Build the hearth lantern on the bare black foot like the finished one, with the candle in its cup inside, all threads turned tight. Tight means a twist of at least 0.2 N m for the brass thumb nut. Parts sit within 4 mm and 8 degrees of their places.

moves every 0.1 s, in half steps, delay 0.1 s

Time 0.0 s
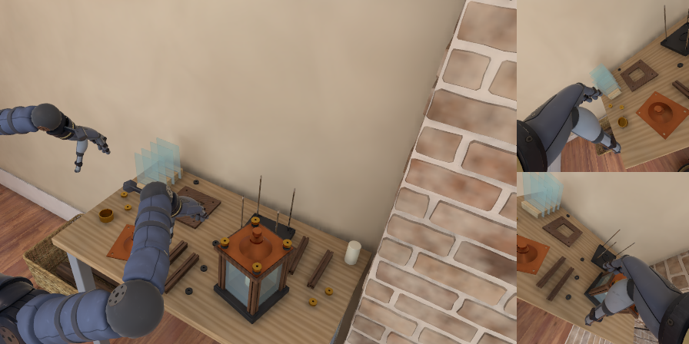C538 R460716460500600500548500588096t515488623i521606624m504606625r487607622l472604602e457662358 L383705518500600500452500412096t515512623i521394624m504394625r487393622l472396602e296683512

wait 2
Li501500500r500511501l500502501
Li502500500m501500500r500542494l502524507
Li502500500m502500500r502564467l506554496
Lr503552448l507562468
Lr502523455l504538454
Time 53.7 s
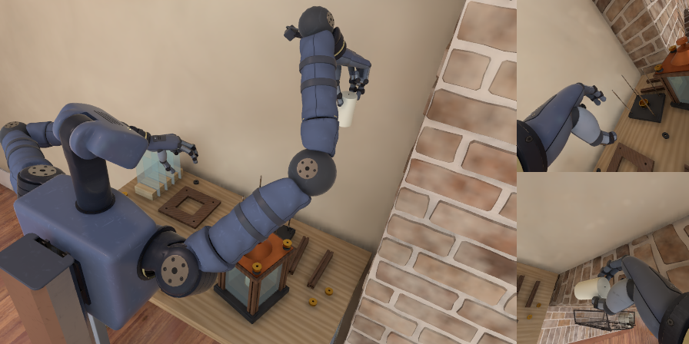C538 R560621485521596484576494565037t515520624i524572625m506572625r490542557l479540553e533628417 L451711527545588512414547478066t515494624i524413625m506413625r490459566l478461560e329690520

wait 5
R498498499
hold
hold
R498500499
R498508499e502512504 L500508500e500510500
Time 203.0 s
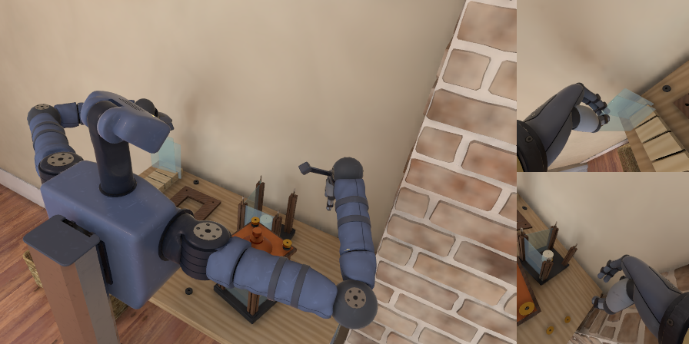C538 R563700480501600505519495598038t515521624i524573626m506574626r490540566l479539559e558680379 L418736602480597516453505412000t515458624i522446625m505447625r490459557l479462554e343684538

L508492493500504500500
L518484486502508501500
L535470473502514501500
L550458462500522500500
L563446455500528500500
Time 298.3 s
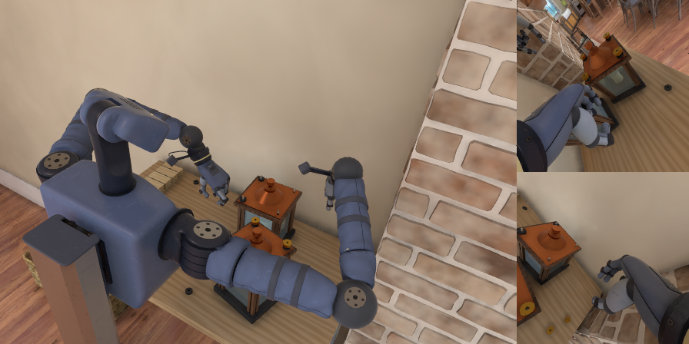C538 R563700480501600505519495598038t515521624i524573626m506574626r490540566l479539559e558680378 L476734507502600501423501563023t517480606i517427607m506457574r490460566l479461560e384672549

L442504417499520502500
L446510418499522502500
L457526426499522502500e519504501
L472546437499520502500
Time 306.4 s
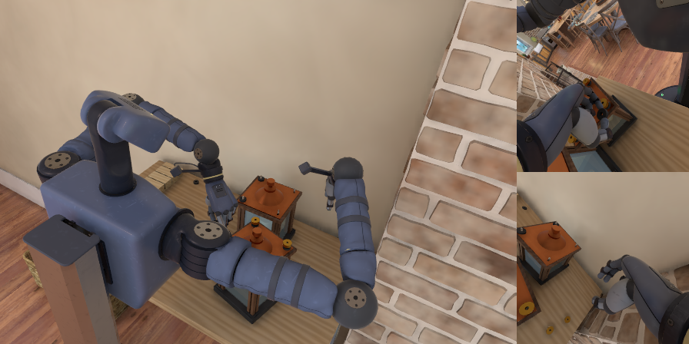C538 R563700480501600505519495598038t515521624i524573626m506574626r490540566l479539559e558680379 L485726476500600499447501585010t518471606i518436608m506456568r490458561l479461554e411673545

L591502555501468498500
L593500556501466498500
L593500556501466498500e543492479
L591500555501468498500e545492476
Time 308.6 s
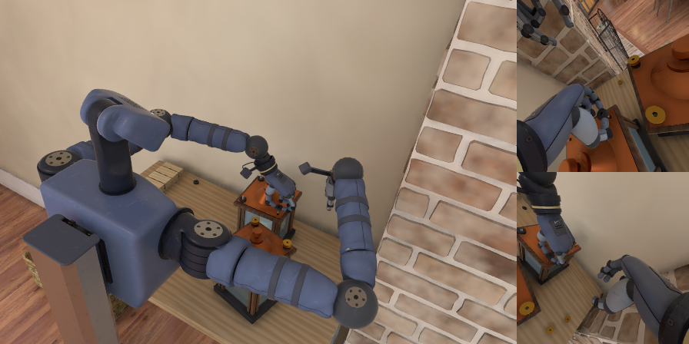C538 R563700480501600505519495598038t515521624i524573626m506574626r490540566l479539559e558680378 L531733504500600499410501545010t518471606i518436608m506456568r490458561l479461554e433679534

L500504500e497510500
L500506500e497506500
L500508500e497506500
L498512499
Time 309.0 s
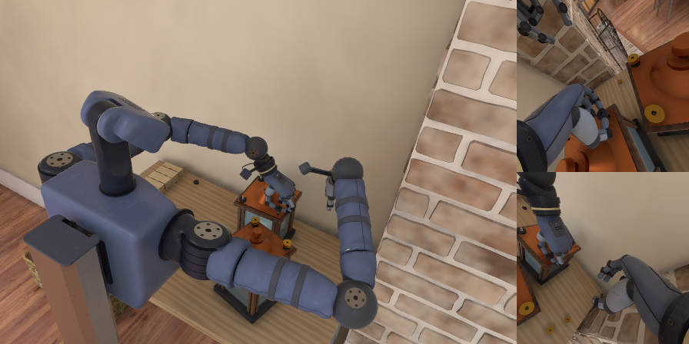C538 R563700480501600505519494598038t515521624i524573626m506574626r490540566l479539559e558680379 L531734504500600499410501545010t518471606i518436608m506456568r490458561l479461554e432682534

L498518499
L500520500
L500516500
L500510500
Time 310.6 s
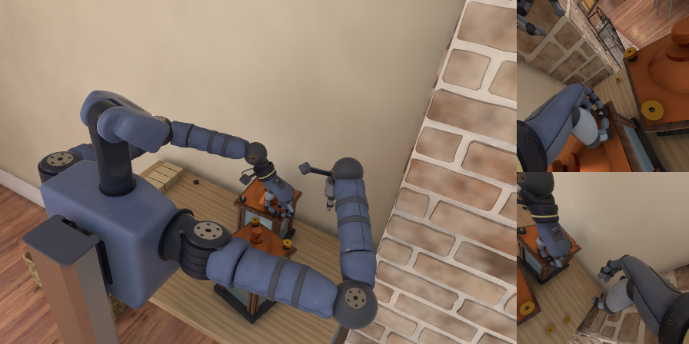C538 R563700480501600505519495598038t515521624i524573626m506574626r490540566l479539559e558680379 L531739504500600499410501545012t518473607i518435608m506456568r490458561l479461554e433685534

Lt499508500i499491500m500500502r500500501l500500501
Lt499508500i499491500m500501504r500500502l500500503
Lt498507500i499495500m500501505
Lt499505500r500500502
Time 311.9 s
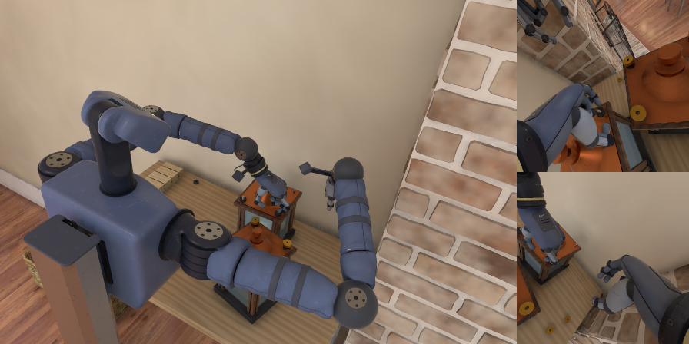C538 R563700480501600505519495598038t515521624i524573626m506574626r490540566l479539559e558680379 L520731500501600500405501531024t517480607i516426608m506457574r490460566l478461559e422673540

L407470481499462502500e436438520
L409476495499462502500e435456517
L416484520499462502500e430472518
L424490546499462502500e425484517
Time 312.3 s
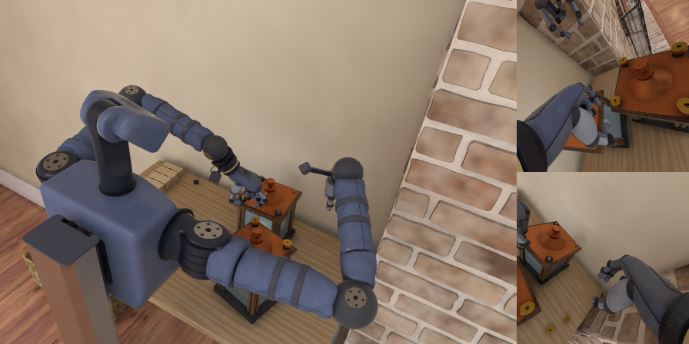C538 R563700480501600505519495598038t515521624i524573626m506574626r490540566l479539559e558680378 L500725498501600500400501503023t517480607i516426608m506457574r490460566l478461559e407663544

L428496566499462502500e422492515
L431498576499462502500e419496512
L433500580499462502500
L432502582500462503500
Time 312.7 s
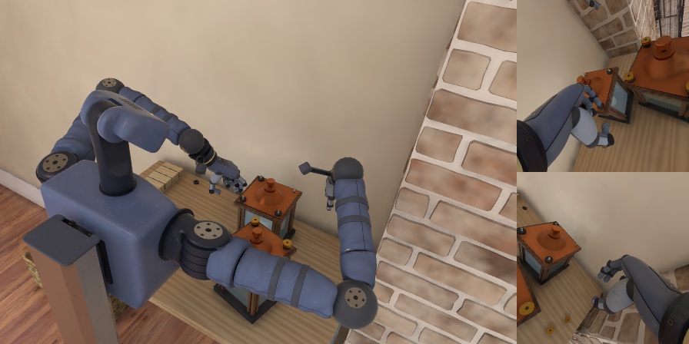C538 R563700480501600506519494598038t515521624i524573626m506574626r490540566l479539559e558680379 L486724511501600499402501478023t517480607i516426608m506457574r490460566l478461559e393662547

L432502582502462501500
L434500583500464500500e422502495
L432500582499464502500
L432498582500462503500
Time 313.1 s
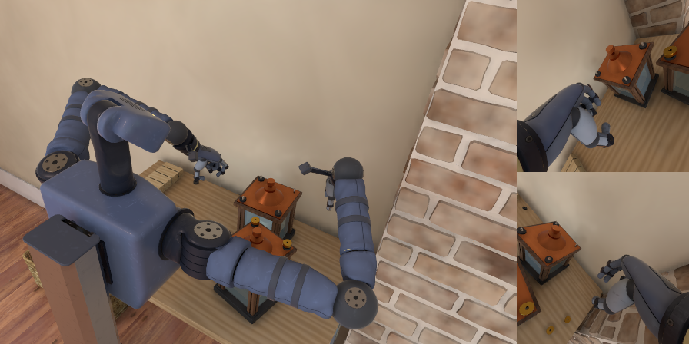C538 R563700480501600505519494598038t515521624i524573626m506574626r490540566l479539559e558680378 L470724531501600499414500448023t517480607i516426608m506457574r490460566l478461559e371664547

L436502580502462501500
L441508580502462501500
L447520578500462500500e461508489
L463536574500462500500e485514497
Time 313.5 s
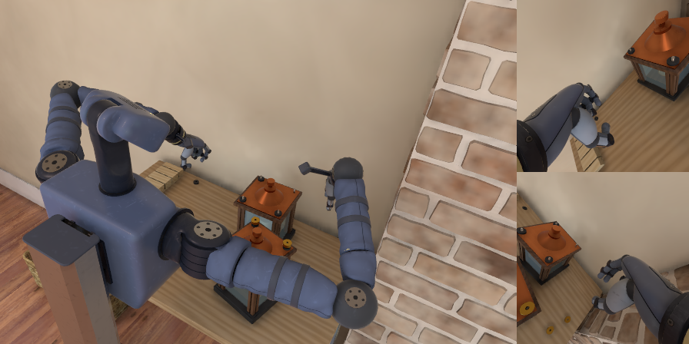C538 R563700480501600505519495598038t515521624i524573626m506574626r490540566l479539559e558680378 L456725549501600499433500426023t517480607i516426608m506457574r490460566l478461559e359666544

L478554571502462501500e505526506
L490572567502464501500e526532512
L497580565500464500500
L500582564500462500500
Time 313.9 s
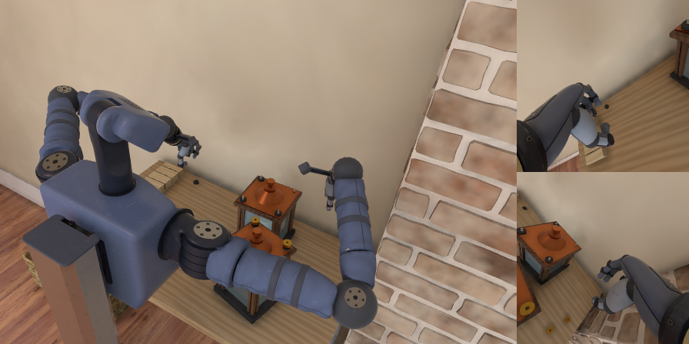C538 R563700480501600505519494598038t515521624i524573626m506574626r490540566l479539559e558680378 L452738564501600499456500410023t517480607i516426608m506457574r490460566l478461559e362673546

L498584566502462501500
L498584566502462501500e550540512
L498582563500462500500e553538509
L500580564501462498500
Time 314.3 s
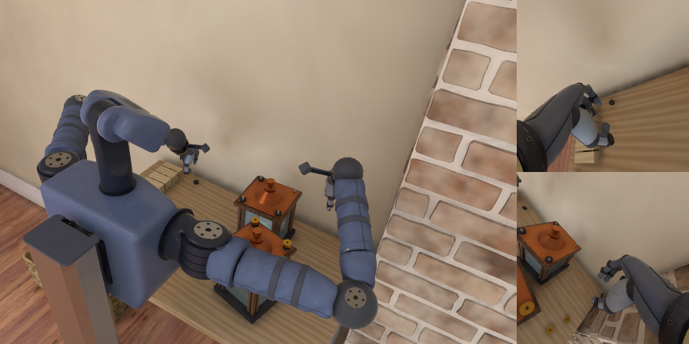C538 R563700480501600505519495598038t515521624i524573626m506574626r490540566l479539559e558680378 L451754577500600499480499402023t517480607i516426608m506457574r490460566l478461559e369680548

L498582566503462500500
L500582564502462501500
L498578560500466500500
L500568554500470500500e562544494
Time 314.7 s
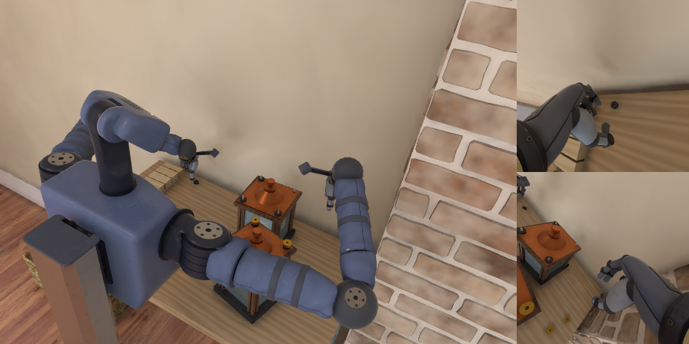C538 R563700480501600505519494598038t515521624i524573626m506574626r490540566l479539559e558680378 L451775593500600499512499401023t517480607i516426608m506457574r490460566l478461559e384694548

L499552542503476500500
L501534526503484500500
L500518513500490500500
L501506506
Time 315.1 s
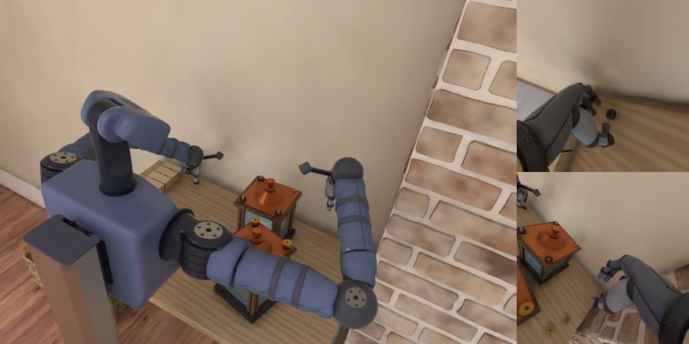C538 R563700480501600505519495598038t515521624i524573626m506574626r490540566l479539559e558680379 L451785601500600500527500404023t517480607i516426608m506457574r490460566l478461559e392699547

hold
hold
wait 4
L500506500
L502514501503502500500
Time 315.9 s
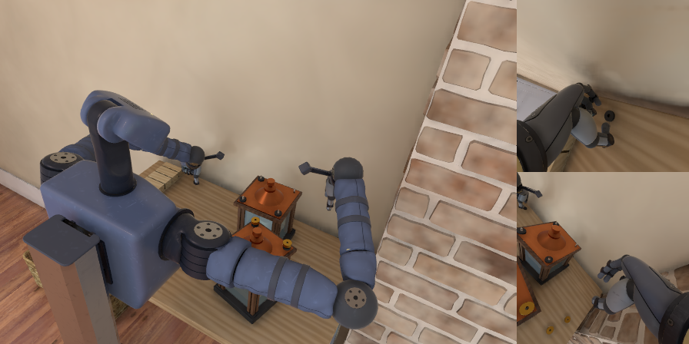C538 R563700480501600505519495598038t515521624i524573626m506574626r490540566l479539559e558680379 L451785601500600500529500404023t517480607i516426608m506457574r490460566l478461559e393700547

L502522501
L500528500
L500524500
L502516501
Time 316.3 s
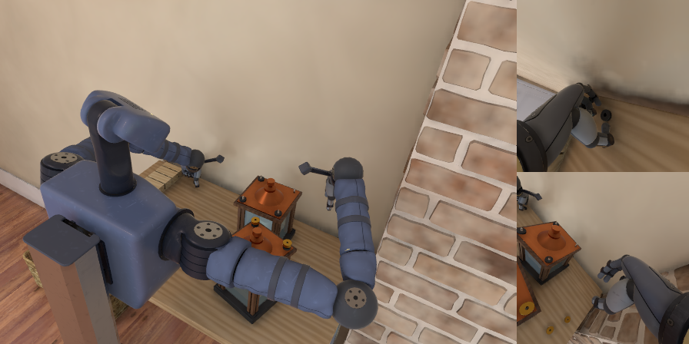C538 R563700480501600505519495598038t515521624i524573626m506574626r490540566l479539559e558680379 L451790602500600501528501404023t517480607i516426608m506457574r490460566l478461559e394703546

L500508500
hold
hold
hold
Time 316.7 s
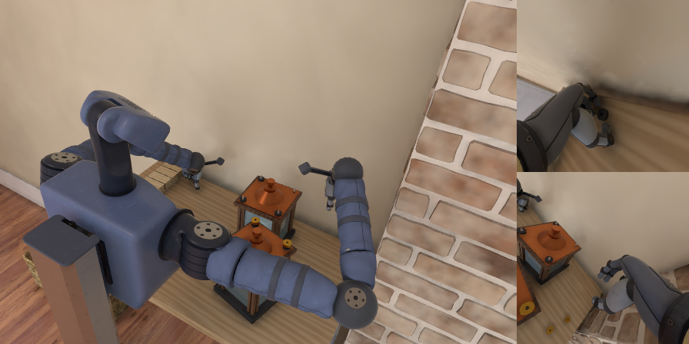C538 R563700480501600505519494598038t515521624i524573626m506574626r490540566l479539559e558680379 L452792602500600501528501404023t517480607i516426607m506457574r490460566l478461559e395704545

Lt500496500i500505500
hold
hold
Lt501497500i501505500
hold
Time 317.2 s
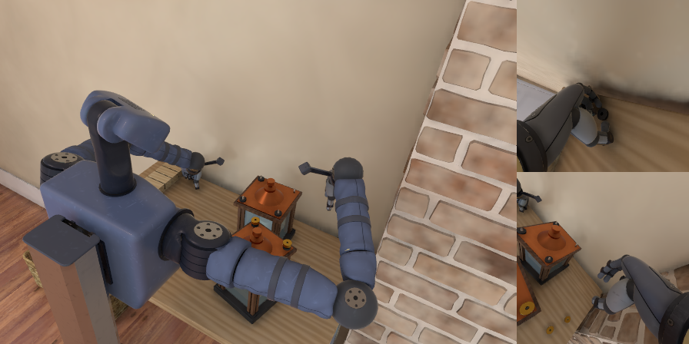C538 R563700480501600505519494598038t515521624i524573626m506574626r490540566l479539559e558680379 L451792602500600501528501404018t517477606i517431607m506457574r490460566l478461559e395704545

Lt500498500i500505500
Lt500497500i500504500
Lt500497500i500504500
Lt501496500i501504500
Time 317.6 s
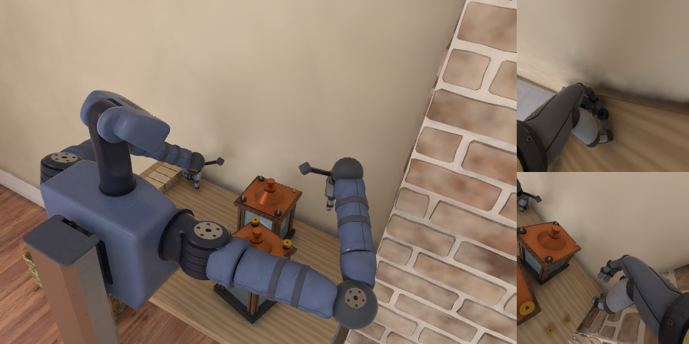C538 R563700480501600505519495598038t515521624i524573626m506574626r490540566l479539559e558680379 L451792602500600501528501404011t517473606i518437607m506457574r490460566l478461559e395704545

L500502500i500504500
Lt500499499i500501499
Lt500497498i500503498m500500497r500500498l501499498
L500496500r500500497
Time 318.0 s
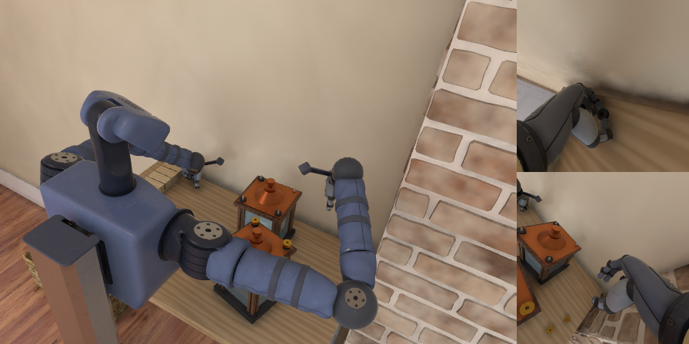C538 R563700480501600505519494598038t515521624i524573626m506574626r490540566l479539559e558680379 L451792602500600501528501404010t517472606i518438607m506457574r490460566l478461559e395704545

L500484500t500496499i501505499m500500497l501499497
L500470500m500500497r500500497
L500456500i501506498m500500497r500500497l500500498e488470509
L500454500m500500497l500500498e488468509
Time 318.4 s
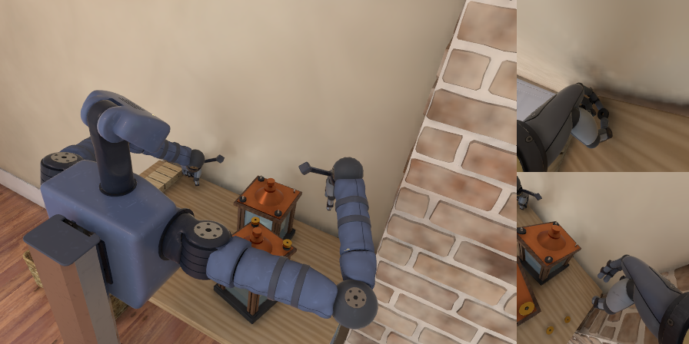C538 R563700480501600505519495598038t515521624i524573626m506574626r490540566l479539559e558680379 L451788601500600501528501404008t518471607i518437608m506457570r490459562l479460556e394702546

L499464502m500500497r500500497l500500498
L500478500
Lm500500497r500499497l500499498
hold
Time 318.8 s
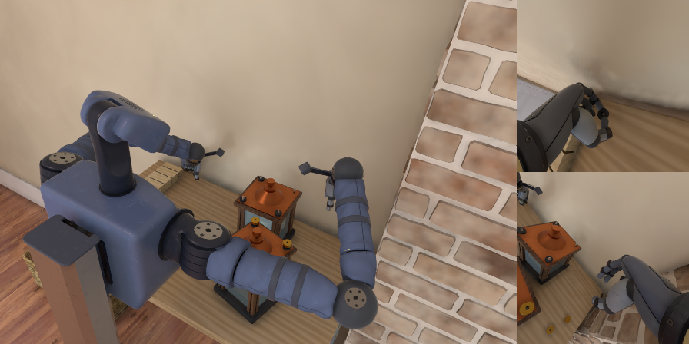C538 R563700480501600505519495598038t515521624i524573626m506574626r490540566l479539559e558680379 L451781602500600501528501404008t518470607i518437608m506457567r490460559l479460554e392697547

hold
Lm500500498l501501500
hold
hold
Ll501501501
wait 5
L506492495500504500500
L516480489500508500500
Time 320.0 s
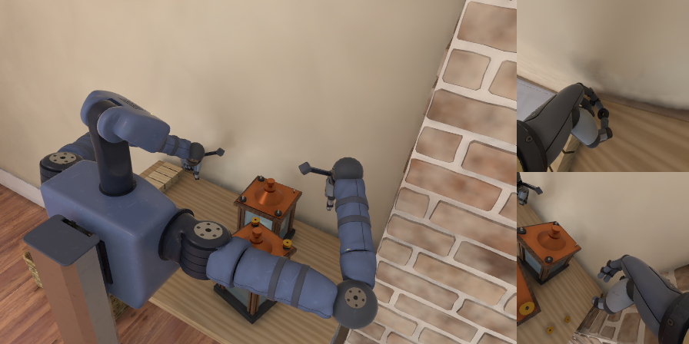C538 R563700480501600505519495598038t515521624i524573626m506574626r490540566l479539559e558680379 L451781602500600501528501404008t518470607i518437608m507457563r491459558l479461553e392697547

L531464478500516500500
L544450468500524500500
L555436459500532500500e501460506
L562426454498536499500e501454506
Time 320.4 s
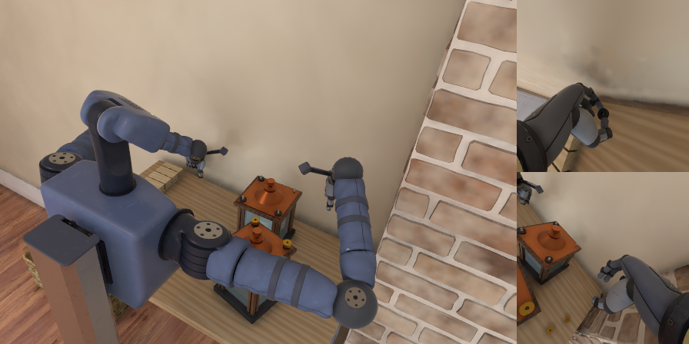C538 R563700480501600505519495598038t515521624i524573626m506574626r490540566l479539559e558680378 L459772596500600501514501401008t518470607i518437608m507457563r491459558l479461553e391691549

L566424452498536499500e505456504
L566424452500536500500e512458501
L567424453500536500500
L567424453500536500500
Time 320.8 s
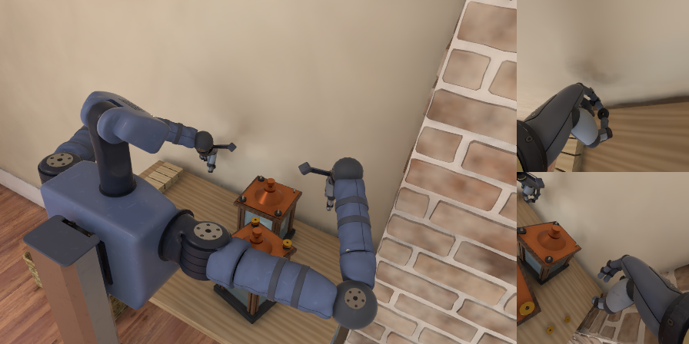C538 R563700480501600505519495598038t515521624i524573626m506574626r490540566l479539559e558679378 L474755586501600501486501401008t518470607i518437608m507457563r491459558l479461553e393681549

L566426452497538500500
L566424452498538499500
L566426452500536500500e528462493
L568430451500536500500e534462491
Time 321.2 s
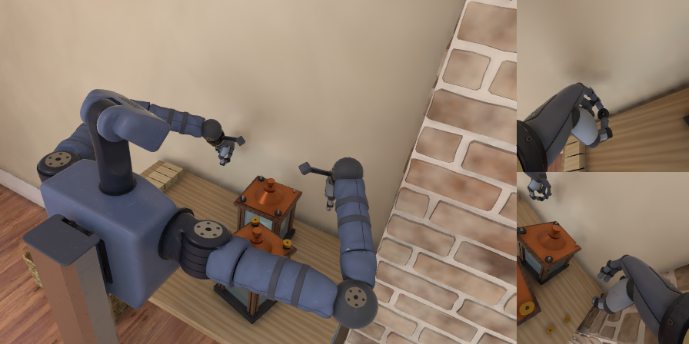C538 R563700480501600505519495598038t515521624i524573626m506574626r490540566l479539559e558680378 L486741576501600500462500408008t518470607i518437608m507457563r491459558l479461553e397676548

L572442449498536499500e540476490
L578456445498536499500e544486488
L580476442500536500500e555492483
L585488439501536498500e561502481
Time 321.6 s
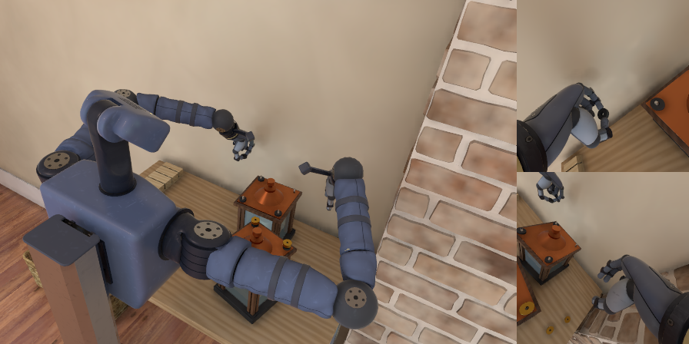C538 R563700480501600505519494598038t515521624i524573626m506574626r490540566l479539559e558680378 L502728565500600499438500421008t518470607i518437608m507457563r491459558l479461553e406670546

L589498437501536498500e567512477
L590500435498536499500e570516472
L589500434498536499500e572516466
L588500435501536498500e571514461
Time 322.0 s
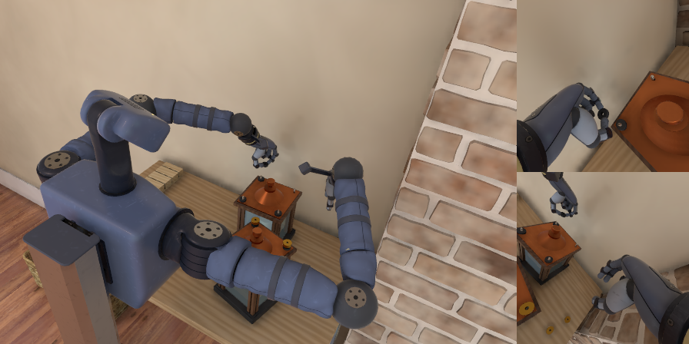C538 R563700480501600505519495598038t515521624i524573626m506574626r490540566l479539559e558680378 L524727549500600499417500444008t518470607i518437608m507457563r491459558l479461553e424673539

L585504439501536498500e569528457
L579508444500532497500e568544456
L559518457500524500500
L540526470501516498500
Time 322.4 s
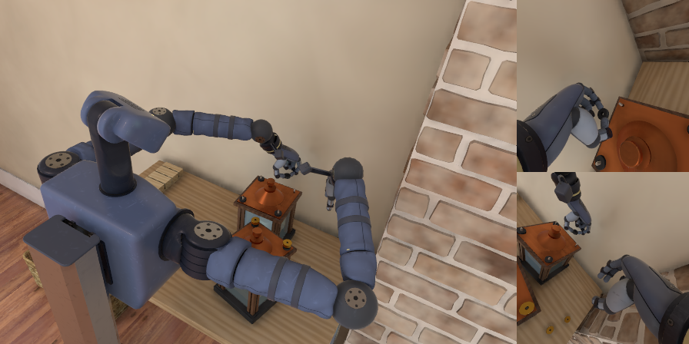C538 R563700480501600505519494598038t515521624i524573626m506574626r490540566l479539559e558679378 L542728536501600499406500467008t518470607i518437608m507457563r491459558l479461553e439680529

L519524484501510498500
L506516495
L500510500
hold
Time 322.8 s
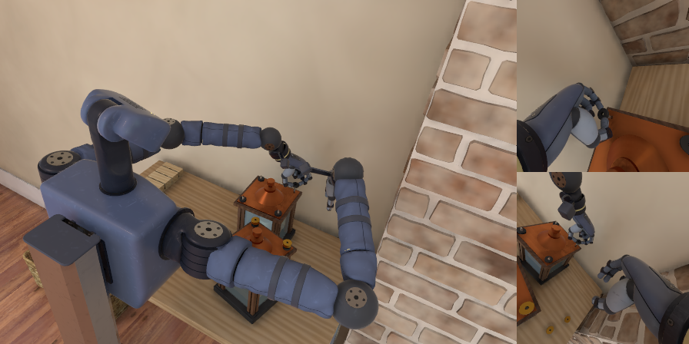C538 R563700480501600505519495598038t515521624i524573626m506574626r490540566l479539559e558680378 L546732533501600499404500473008t518470607i518437608m507457563r491459558l479461553e442682526

hold
hold
L499498502
hold
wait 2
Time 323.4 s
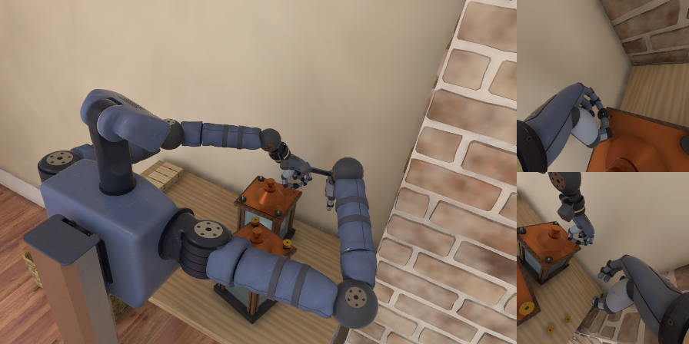C538 R563700480501600505519495598038t515521624i524573626m506574626r490540566l479539559e558680378 L546733533501600499404501473008t518470607i518437608m507457563r491459558l479461553e442683526

L498500499
L498502499
L497504500
L497504500
L498504499
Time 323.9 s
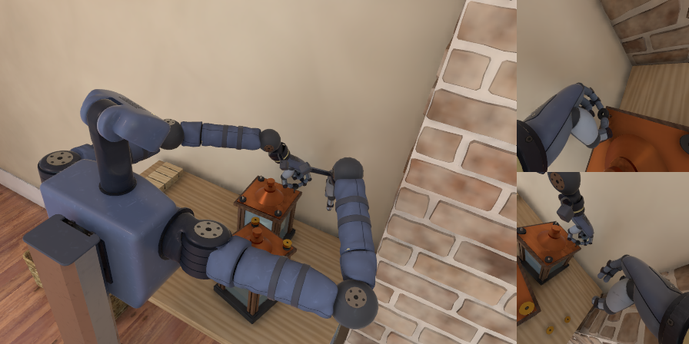C538 R563700480501600505519495598038t515521624i524573626m506574626r490540566l479539559e558680378 L545734533501600499404501473008t518470607i518437608m507457563r491459558l479461553e441683527

L500506500
L500508500
L500510500
L500516500
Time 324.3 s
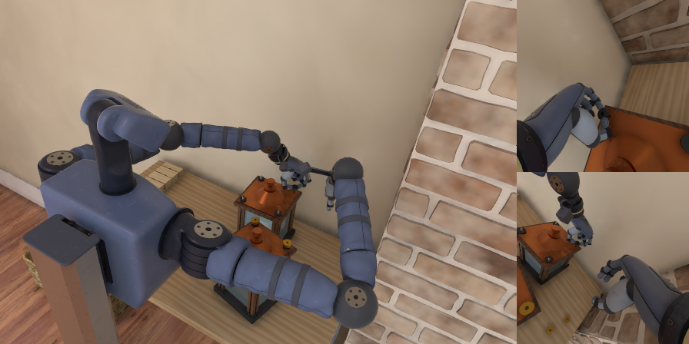C538 R563700480501600505519495598038t515521624i524573626m506574626r490540566l479539559e558680378 L545735533501600499404500473008t518470607i518437608m507457563r491459558l479461553e441684527

L498520499
L498518499
L499510502
L499504502
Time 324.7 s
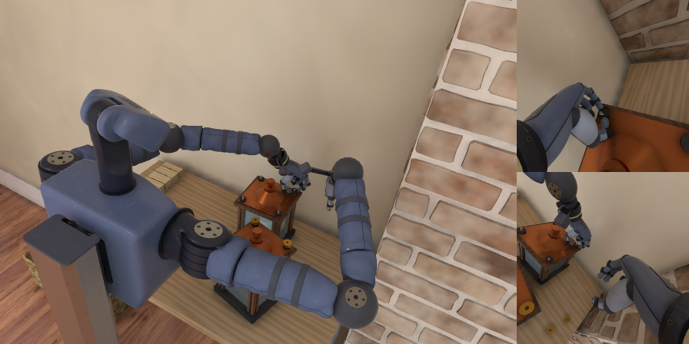C538 R563700480501600505519495598038t515521624i524573626m506574626r490540566l479539559e558680378 L545739533501600499404500473008t518470607i518437608m507457563r491459558l479461553e441686526

hold
hold
L500500500
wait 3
Rt500498500i500501500m500501500 Lt500499499i501503499
Lt500501500i500501500
Lt500502500i500498500
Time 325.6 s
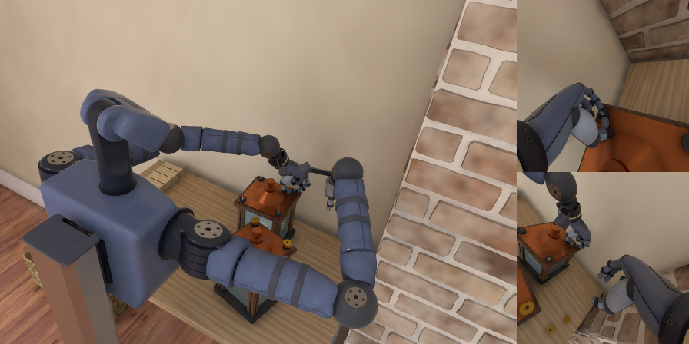C538 R563700480501600505519495598038t515520624i524573626m506574626r490540566l479539559e558680378 L545739533501600499404501473008t518470607i518437608m507457563r491459558l479461553e441686526

Lt499503500i499497500
Lt499504501i499496500
Lt499505500i499493500m500500503r500500502l500500502
Lt500503500i499493500m500500506
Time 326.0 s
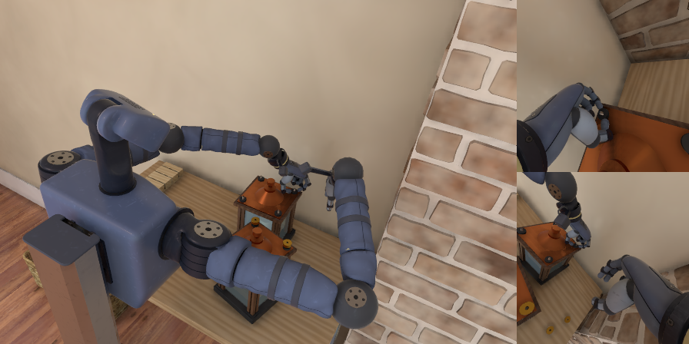C538 R563700480501600505519495598040t515519624i524574626m506575626r490540566l479539559e558680378 L545739533501600499404501473014t517474607i517434608m507457563r491459558l479461553e441686526

Lt500502499m500501507r500501506l499500504
Li500499499m500500506
Li500501500m500500505r499501504l500500503
R498506499 L497496500
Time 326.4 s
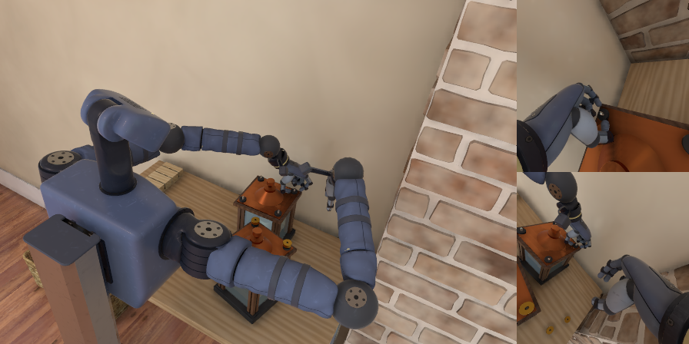C538 R563700480501600505519495598040t515519624i524574626m506575626r490540566l479539559e558680378 L546739533501600499404500473017t517475606i517428608m507457570r491460563l478461557e441686526

R499516494 L497492500t500502500i500501500m500499502r500500502l501500502
R498534489 L500480500
R497558480 L500466500l500500501
R499580474 L498452499t500499500
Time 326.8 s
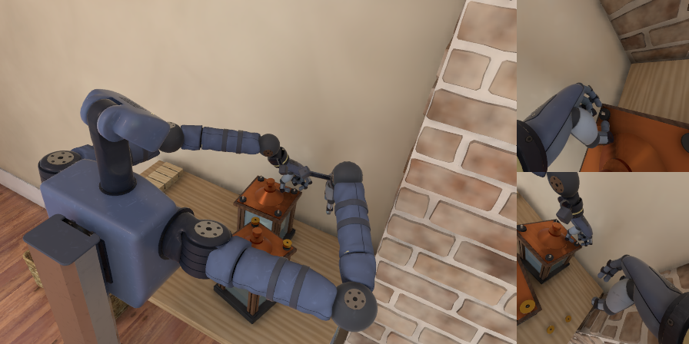C538 R563704479501600505519495598040t515519624i524574626m506575626r490540566l479539559e557679376 L545737533501600499404500472019t517477606i517430608m506456574r490460565l479461559e441685526

R497594470500502500500 L493442500500500497500e489464512
R497600470 L484432501501500496500
R497602470500502500500 L472422504502500494500
R497602470 L462412504502500491500
